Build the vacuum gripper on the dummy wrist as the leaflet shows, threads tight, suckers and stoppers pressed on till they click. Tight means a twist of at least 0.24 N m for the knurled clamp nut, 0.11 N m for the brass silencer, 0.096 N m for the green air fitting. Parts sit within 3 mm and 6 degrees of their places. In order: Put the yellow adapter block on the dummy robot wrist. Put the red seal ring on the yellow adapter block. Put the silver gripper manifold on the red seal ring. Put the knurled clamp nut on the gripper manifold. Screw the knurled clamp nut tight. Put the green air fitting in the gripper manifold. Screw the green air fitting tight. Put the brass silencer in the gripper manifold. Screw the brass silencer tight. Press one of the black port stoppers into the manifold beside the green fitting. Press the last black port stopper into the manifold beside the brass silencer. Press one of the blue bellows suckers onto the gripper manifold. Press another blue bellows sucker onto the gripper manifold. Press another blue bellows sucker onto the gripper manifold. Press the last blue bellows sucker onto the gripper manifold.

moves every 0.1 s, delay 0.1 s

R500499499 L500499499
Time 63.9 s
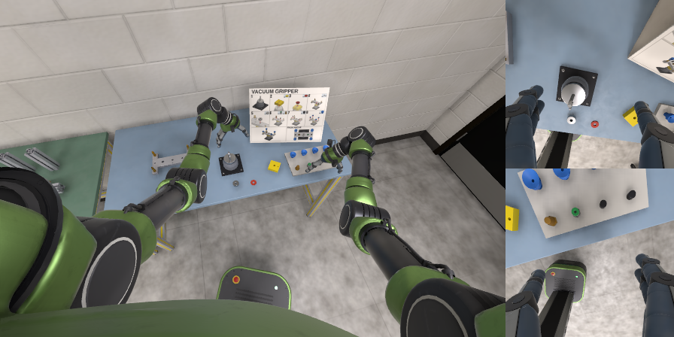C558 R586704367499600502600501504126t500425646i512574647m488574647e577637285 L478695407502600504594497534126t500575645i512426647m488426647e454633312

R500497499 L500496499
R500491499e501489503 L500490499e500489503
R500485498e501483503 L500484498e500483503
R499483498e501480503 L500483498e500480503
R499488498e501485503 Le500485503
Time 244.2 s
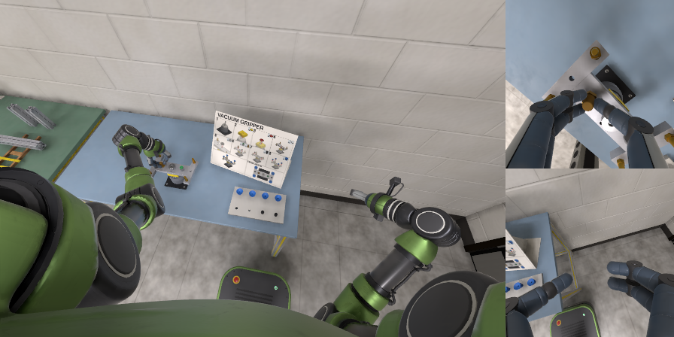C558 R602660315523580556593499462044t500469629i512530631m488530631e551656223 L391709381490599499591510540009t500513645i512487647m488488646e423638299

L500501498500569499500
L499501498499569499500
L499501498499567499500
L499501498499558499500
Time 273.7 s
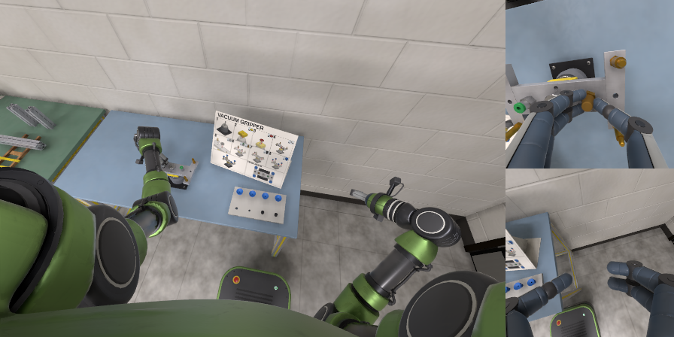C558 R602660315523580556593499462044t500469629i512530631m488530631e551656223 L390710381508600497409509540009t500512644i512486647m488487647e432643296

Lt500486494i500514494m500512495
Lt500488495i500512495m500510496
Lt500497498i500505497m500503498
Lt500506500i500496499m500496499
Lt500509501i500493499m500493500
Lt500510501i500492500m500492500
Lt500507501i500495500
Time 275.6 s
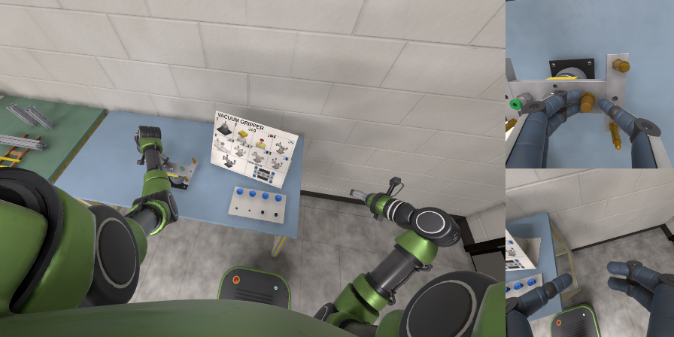C558 R602660315523580556593499462044t500469629i512530631m488530631e551656223 L390710381508600497405509530025t500522645i512479646m488479646e432643297

L500499498500479500500
L500500498500487500500
Lt500497500i500503500m500503500
L500499499t500496500i500504500m500504500
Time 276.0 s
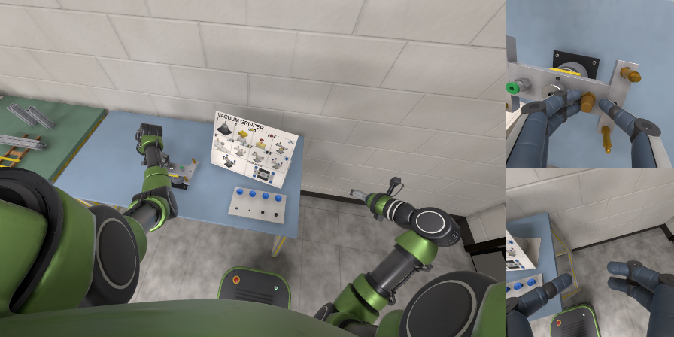C558 R602660315523580556593499462044t500469629i512530631m488530631e551656223 L390710381509600499401509510025t500522645i512479646m488479646e432641299

Lt500496500m500504500
Lt500496500i500504500m500504500
Lt500496500i500504500m500504500
Lt500496500i500504500m500504500
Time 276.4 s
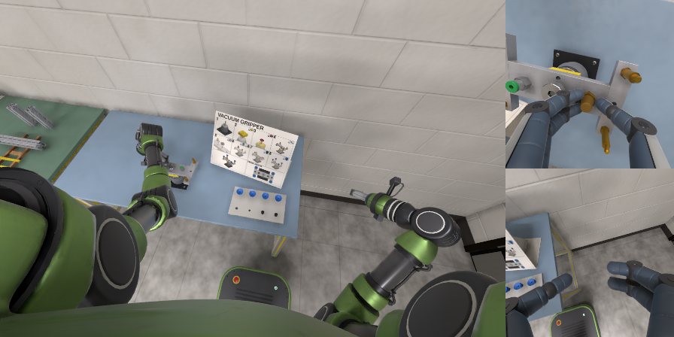C558 R602660315523580556593499462044t500469629i512530631m488530631e551656223 L390710381509600499401509508016t500517645i512483646m488483646e432641300

Lt500501500i500499500m500501500
Lt500495498i500504499m500504499
hold
L501499499500504500500t500494498i500505498
L501499499500509500500m500504499
L501500499500512500500i500504499
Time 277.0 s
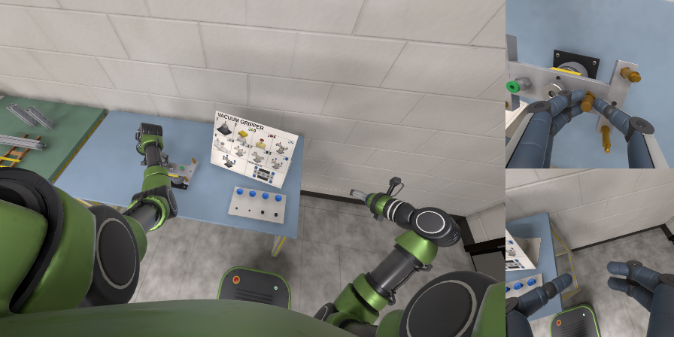C558 R602660315523580556593499462044t500469629i512530631m488530631e551656223 L390710381509600499401509510011t500513644i512485646m488486647e432641300

L500500499500513500500
L500500498500513500500
L500500498501513501500t500496499i500505499m500504499
L500500498501512500500t500495498i500506498m500505498
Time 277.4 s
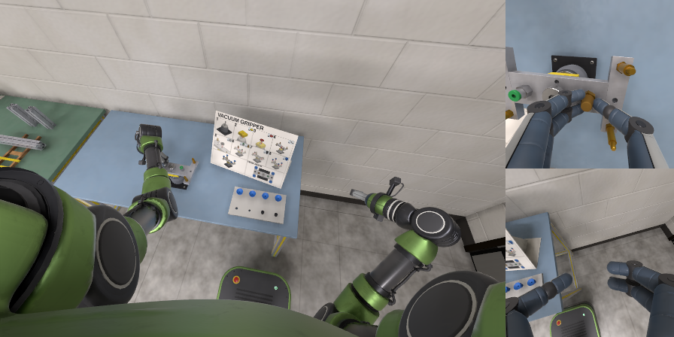C558 R602660315523580556593499462044t500469629i512530631m488530631e551656223 L390710381509600498403509523010t500513644i512485646m488486647e432642298

L500500498500511500500t500494498
L500500498500509500500i500507498m500506498
L500500498500508500500t500493497i500507497m500507497
Lt500492497i500508497
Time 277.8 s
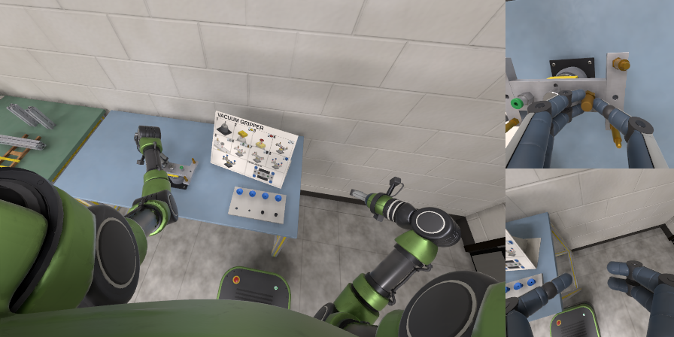C558 R602660315523580556593499462044t500469629i512530631m488530631e551656223 L390710381508600497406509534009t500512644i512485647m488487646e432643297

hold
Lt500491496i500509496m500508496
hold
Lt500489495i500511496m500510496
hold
Lt500488495i500512496m500511496
L500500497500502500500
L500500497500503500500t500487494i500513495m500512495
